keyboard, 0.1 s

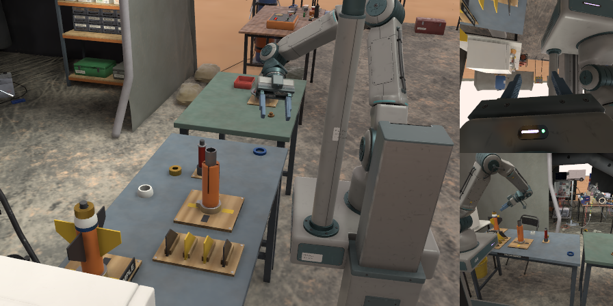R 147 520 1229, -1 52 -85, 99 10 6, 63. Base. Camera 1685, 1 47 88, 100 -3 0

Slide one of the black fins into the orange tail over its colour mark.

> a5 f11 s10 i2 q7 j1 x9
